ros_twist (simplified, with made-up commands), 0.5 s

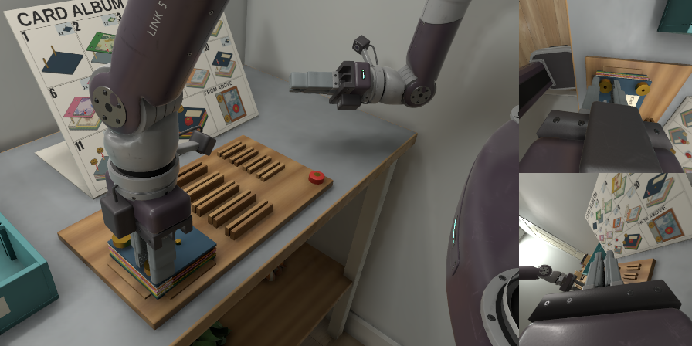R 463 -198 149, 82 57 0, 41 -59 -70, 8. L 449 206 58, 1 1 -100, 96 -28 0, 24. Base. Camera 190 455 450, 37 -72 -59, -87 -50 7

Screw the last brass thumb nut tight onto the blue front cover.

right_twist: {linear: {x: 0.000, y: 0.000, z: 0.000}, angular: {x: 0.00, y: 0.00, z: 0.00}}
right_gripper: {position: 0.009}
left_twist: {linear: {x: 0.001, y: 0.002, z: 0.000}, angular: {x: 0.00, y: 0.02, z: -2.21}}
left_gripper: {position: 0.014}
cmd_vel: {linear: {x: 0.000, y: 0.000}, angular: {z: 0.000}}
